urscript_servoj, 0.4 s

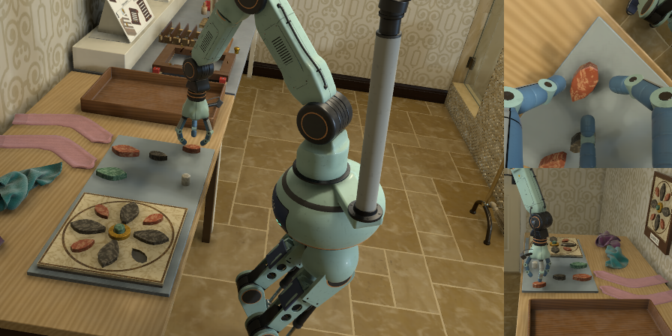R joints 47 29 117 12 29 -139, 278 -321 65, 0 0 -100, 13 99 0, 53, tips 0 -35 147, 29 17 146, -30 17 146. Torso joints 271. Base. Camera 503 1180 921, -24 -81 -53, -97 21 12
servoj([0.8137, 0.5106, 2.0339, 0.2053, 0.5135, -2.4326])
rq_move(160)
set_thumb([0.000, -0.035, 0.147])
set_index([0.029, 0.017, 0.146])
set_middle([-0.030, 0.017, 0.146])
set_torso([0.271])
set_base([0.000, 0.000, 0.0000])

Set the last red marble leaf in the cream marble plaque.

servoj([0.8048, 0.5793, 2.0285, 0.2306, 0.4491, -2.4518])
rq_move(159)
set_index([0.030, 0.017, 0.146])
